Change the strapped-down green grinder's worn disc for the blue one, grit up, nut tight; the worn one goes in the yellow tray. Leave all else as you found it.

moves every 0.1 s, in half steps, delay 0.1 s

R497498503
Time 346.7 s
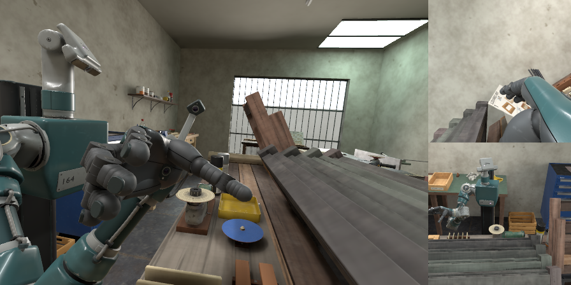C506 R497513288566512426433465435096t515488623i521606624m504606625r487607622l472604602e434578313

B499504500
B495513500
B490525500
R499496510 B485537500
B482548501
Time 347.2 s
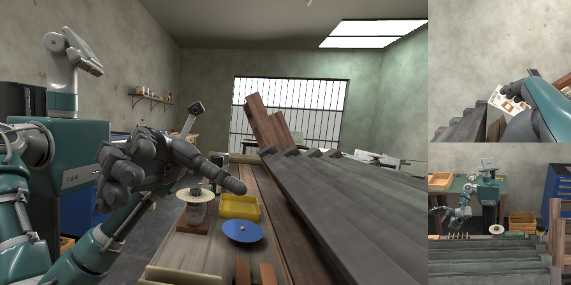C506 R497513295566513426433465435096t515488623i521606624m504606625r487607622l472604602e434578319

B479555501
B478559500
B478560500
B478558500
B480553501
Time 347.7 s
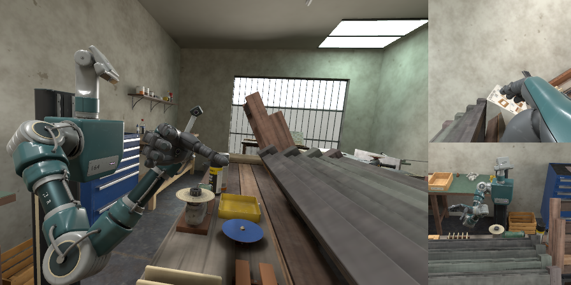C506 R494512328566512426433465435096t515488623i521606624m504606625r487607622l472604602e431578350

B483545500
B487535500
B491523500
B496510500
hold
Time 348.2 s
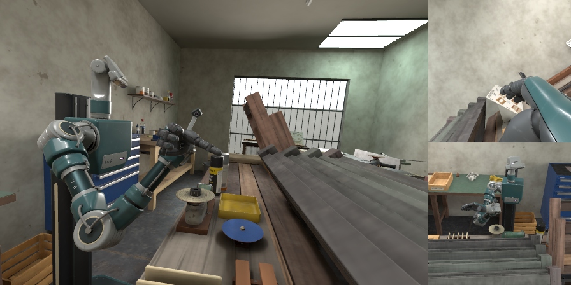C506 R493512349566512426433465435096t515488623i521606624m504606625r487607622l472604602e429578373

hold
R494482500491498498500e497506503 B500501500
R490462505481494494500e493510505
R489448509473492491500
R487440505467492489500
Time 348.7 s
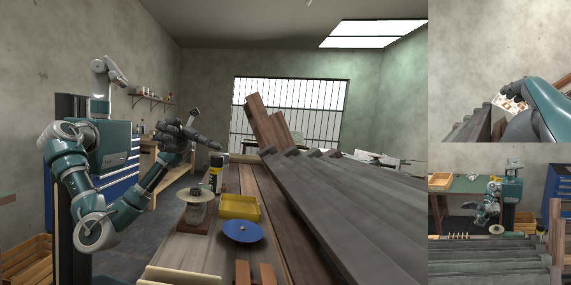C506 R492507348568505427434461436096t515488623i521606624m504606625r487607622l472604602e429579374

R486438503464492489500
R485438511463490490500
R484440518463490490500
R483442522463490490500
R483446525463490493500
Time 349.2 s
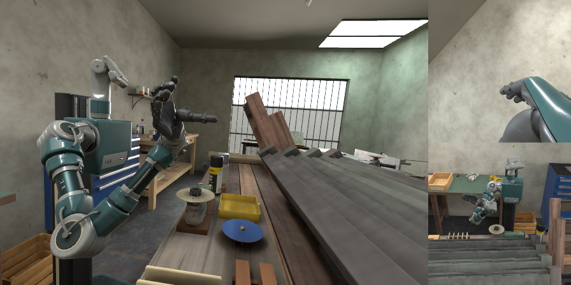C506 R489490350573476436434448446096t515488623i521606624m504606625r487607622l472604602e423576364

R481448526462490495500e465478449
R482452532462490495500e465474449
R480456536462490495500
R482460540463488496500
R483464542463488496500
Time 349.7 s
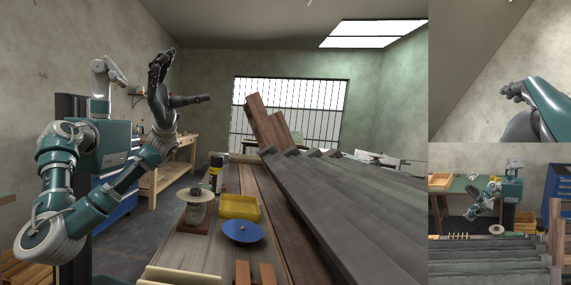C506 R484477359576453455436434460096t515488623i521606624m504606625r487607622l472604602e415570352

R484470545463490499500
R484474547463490499500
R485478549462490500500
R487482550462488500500
R488488551463488502500
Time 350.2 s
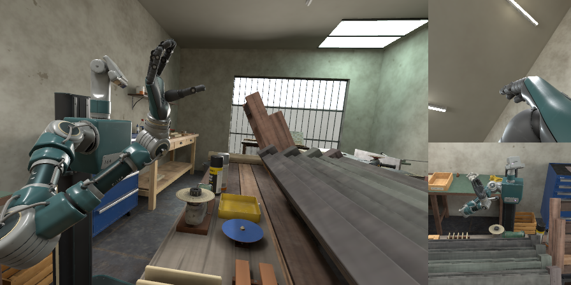C506 R481469371579442481439424478096t515488623i521606624m504606625r487607622l472604602e407564343

R490494553463490504500e465464468
R491498554462490506500
R488502554462488506500
R491510554464488507500
R494514554464490507500
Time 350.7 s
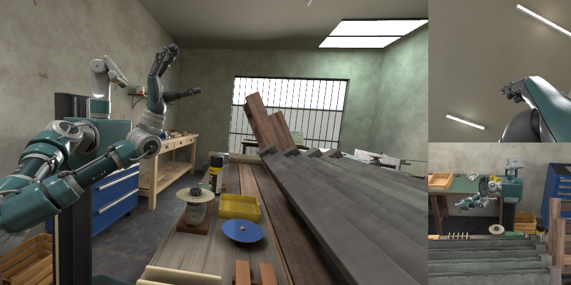C506 R478469386582443509443418499096t515488623i521606624m504606625r487607622l472604602e398556335

R495516553465490509500
R495520553464488510500
R495526553465488511500
R495530550465488511500
R497534548464488513500
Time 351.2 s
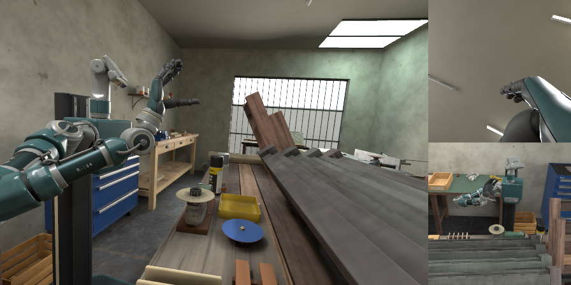C506 R478475400584458533450416521096t515488623i521606624m504606625r487607622l472604602e392548331

R496536545464490513500
R496540545465490514500
R496542543467490516500
R497544538465490517500
R497548536465490517500
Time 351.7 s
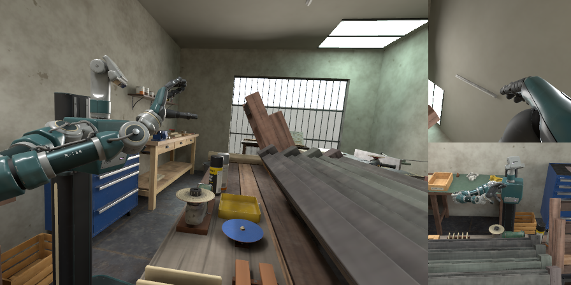C506 R477487412584482551457420542096t515488623i521606624m504606625r487607622l472604602e388539328

R497550536465490517500
R497550533467490518500
R497550527467492518500
R497552524467492518500
R495552523467492518500
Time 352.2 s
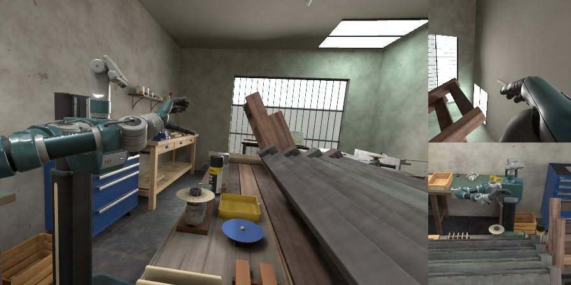C506 R477502420580512558465430563096t515488623i521606624m504606625r487607622l472604602e386527326

R497552521467492518500
R497552519466494520500
R496552513466494520500
R496550510466496520500e506442508
R499550507466496520500e509438511
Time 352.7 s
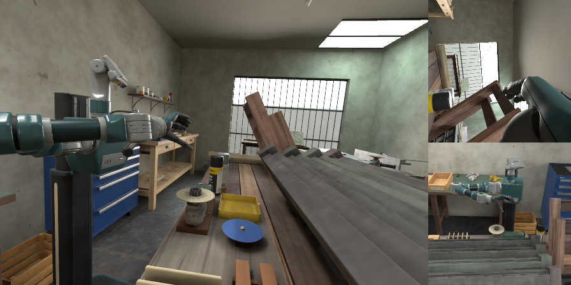C506 R476517424572543555471447580096t515488623i521606624m504606625r487607622l472604602e387514327

R499546504467498518500
R500546500467498518500
R500542497466498520500
R501538496467500518500
R500522497478500509500
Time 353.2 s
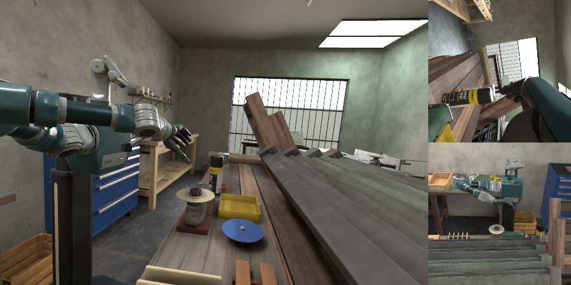C506 R476531422561569539477469592096t515488623i521606624m504606625r487607622l472604602e391499331

R499506501492500503500
hold
hold
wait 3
R496498504
hold
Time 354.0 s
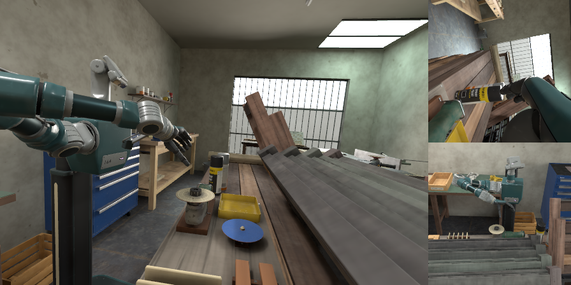C506 R476533422559573534478474594096t515488623i521606624m504606625r487607622l472604602e392494333

hold
hold
R501514499486500506500
R505528491471502514500
R508530485464504516500
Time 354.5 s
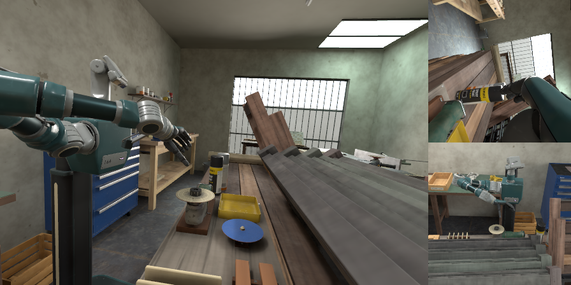C506 R476534422558575532478477595096t515488623i521606624m504606625r487607622l472604602e393492333

R508526483464504516500
R508520480464506516500e523460529
R509516478465506514500e527476524
R512512475465508514500e528480523
R510508474465508514500e528474528
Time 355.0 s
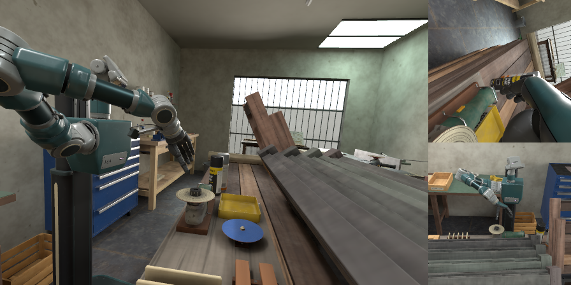C506 R478541415547588503483506598096t515488623i521606624m504606625r487607622l472604602e399479342

R512502473464510513500e528476528
R512498473465510511500e528476531
R510496477471510511500e523476532
R508494483476508508500e518484525
hold
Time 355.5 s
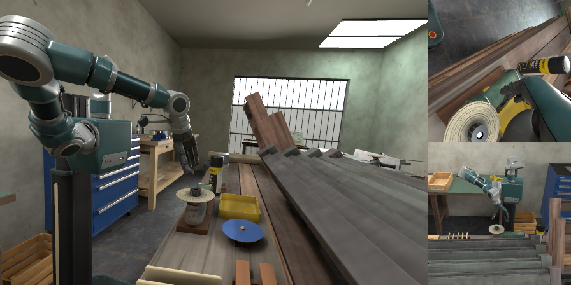C506 R481542406535590472489533594096t515488623i521606624m504606625r487607622l472604602e406473350

R499498499
hold
hold
hold
Rr500499500
Ri501500500m501500500r500480501l501492504
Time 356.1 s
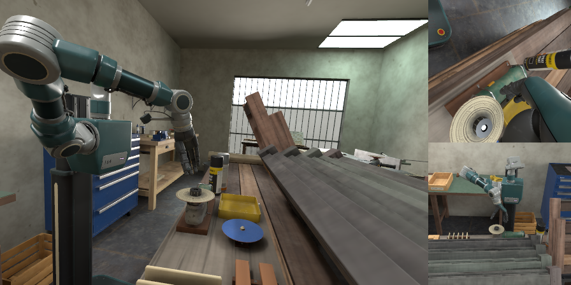C506 R481541405533588467490538592096t515488623i521606624m504606625r487607622l472604602e407472351

Ri502500500m502500500r501448487l503463506
Ri502500500r502438457l507439486
Rr502460447l506448460
Rr502487462l504475456
Rr501499488l500497475
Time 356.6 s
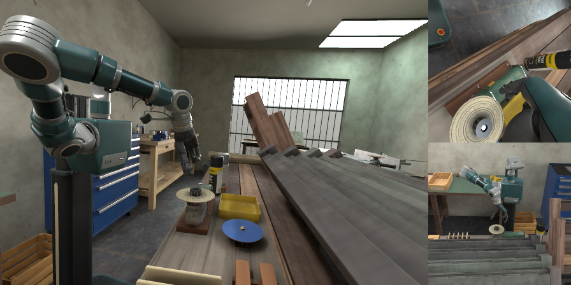C506 R481541405533588467490538592096t515488623i523606624m506606625r490540575l479539578e407472351

Rr500500498l500500492
R500500503499500501500t500502501i500494501m500497500r500500497l500500495
R503502500503498506500t500508501i500489501m500492500
R508504497508494510500t500511501i501486501m500488500
R512508492513490515500t500512501i501488500m500488500
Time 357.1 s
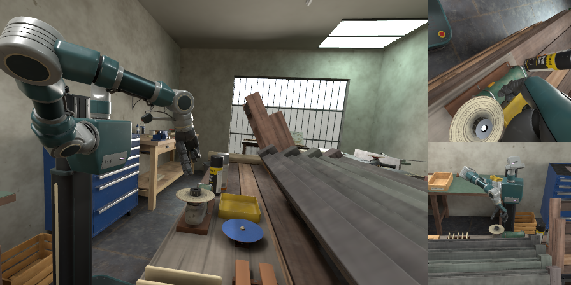C506 R482542404531590469488537592090t515493624i523596626m506601625r490540566l478539560e408473351

R515512489516486520500t500512500i500489500m500488500
R517514491517486523500t500512500i500489500m500488500
R517512491518486525500t500512500i500495500m500489500
R515512492519486523500t500505500i500496500m500495500
R514514491519486523500t500503500m500496500
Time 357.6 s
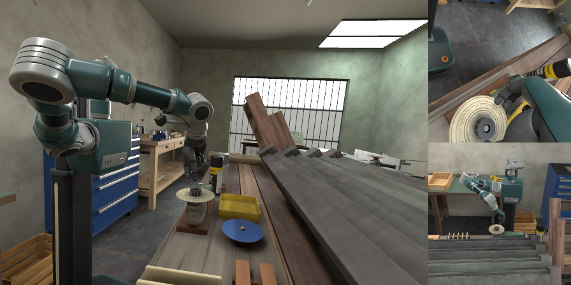C506 R486545402515598486471518594055t515512625i524581626m506582625r490540566l478539560e417482349

R512514492518486522500t500502500i500498500
R511516494515486519500t500510499i500494499m500494499r500501498l501501498
R510526495508492512500t500501500i500499500m500499500r500501500l501500500
R508536497i500501500r500500501
R504534498
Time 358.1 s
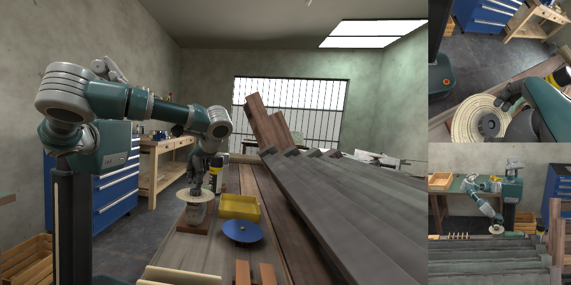C506 R488551400500600500460500592045t515517624i524577625m506578625r490541565l479539559e426492351

R500528500
R499514501500500500500i500501500
hold
R499500504
Rt500503500i500497500m501497500
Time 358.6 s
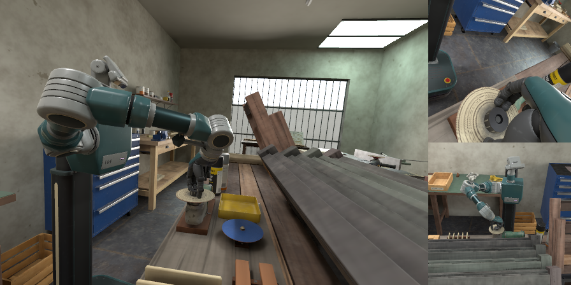C506 R489556400500600500460500592050t515514625i524579625m506579625r490540566l479539560e428494351

Rt500509500i500491500m501492500
Rt500512500i500488500m500488500
Rt500512500i500488500m500488500
Rt500507500i500499500m500499500
Rt501513496i499494498m500494497r500500498l500500499
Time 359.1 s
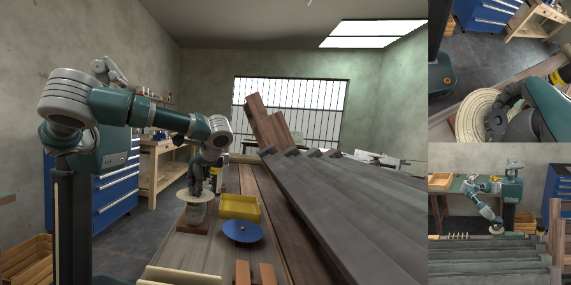C506 R489556400500600500460500592032t515523625i524569626m507570627r490540566l479539560e428494351

Rt502527490i498487496m499487494r500500497l500500497
Rt504536484i497480493m499480491
Rt503532488i498482495m499482493r500500497l501500497
Rt501525492i498484496m499484495r500500497l501501497
Rr500500497
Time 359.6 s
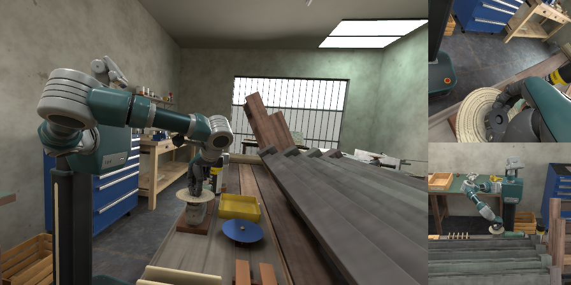C506 R489556400499600500460500592029t516526624i524569625m506570625r490540562l479539556e428495351

R499498501i498485496r500500497l500500498
Rr500500497l500500498
Rt502530489i498483495m500483493l500500498
Rt502533487i497481494m500481492r499501498l500501498
Rt503537484i497479493m500479491
Rt503536485r500501499l500501499
Rr500501499l500501499
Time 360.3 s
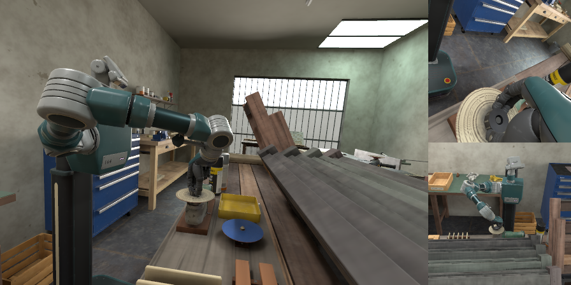C506 R489556400500600500460500592029t516526624i524569625m506570625r490541557l479540552e428494351

hold
hold
R500498503500480500500t501530489i498483495m499483493r500501499l500501499
R500496503500460500500t501525492i498485496m499485495
R500496503499444499500r500501499
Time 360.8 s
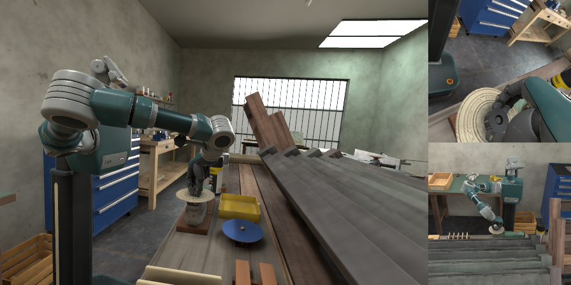C506 R489556400499600500452499588029t516525624i524569625m506570625r490542556l478542551e429495351

R499496504499434499500r499501500e542502543
R499496504500414500500
R499496504499396501500t501527491m500484494
R499496504497388500500t501529490i498484496
R499496504499386499500t501530489i498484495m500483493e531476561
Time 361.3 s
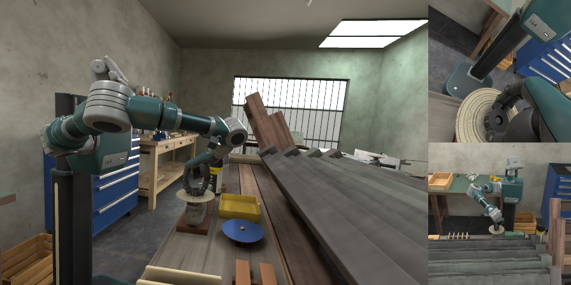C506 R489556400500600500405500532030t516525624i524569625m506570626r489543556l478542550e440497363

R497496503500384500500e517454559
R497496503497384500500e505450548
R497496503497386500500m499484494e494458530
R497496503497386500500e482452519
R497496503499384501500e475454504
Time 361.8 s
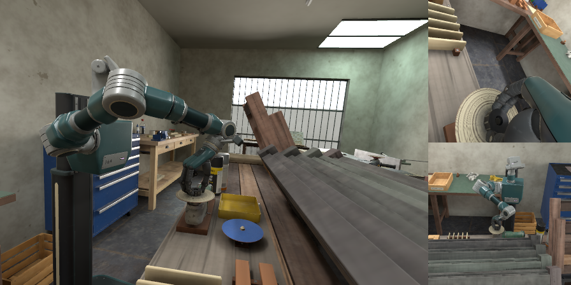C506 R489556400500600500425500434030t515524624i524568625m507569625r489543556l478542550e443487375

R496496502499384501500t503532489
R496496502500386500500
R496496502499386499500
R496496502499386499500
R497496500499386499500t502531489
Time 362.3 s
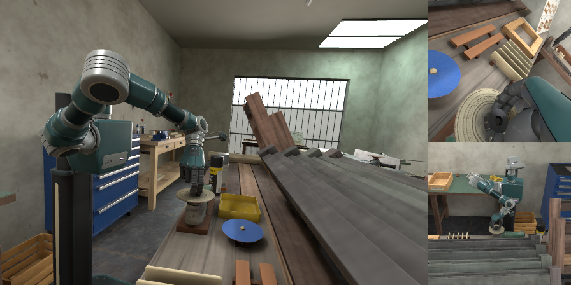C506 R489556401500600500519500402030t516524624i524568625m507569625r489543556l478542550e434479368

R497496500500386500500
R497498500500386500500
R497498500500386500500e421538414
R497496500500388497500t500530490i498486496m499486495
R497496500500396497500
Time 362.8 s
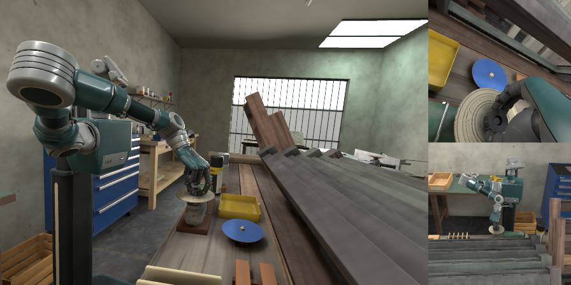C506 R489556401499600500594501467030t517524624i524568625m507569625r489543556l478542550e417484348

R497498500501406499500
R500496500501426499500t500517496i499492498m500491497e466532469
R500496500501460499500t500501500i500499500m500499500
R500498500501504499500t500499500i500501500m500501500e497510494
R499498501501548499500t499499500m500501500e517514502
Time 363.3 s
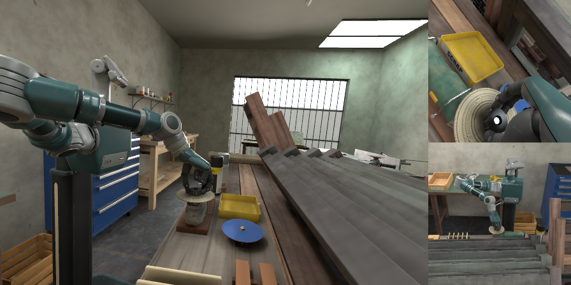C506 R489555400500600499596501527032t517523625i525569626m507570626r489543556l478542550e406493337

R499498501500576500500t499499500i500502500m500502500
R499500504500596500500t500498500i500502500m500502500
R499500504500608500500t500493499i499507499m500507499r500499502l500499501
R499498504500612500500t499494499m500506499r500499504l501498505e575460572
R499498501500614500500t499496500i499504500l501497505
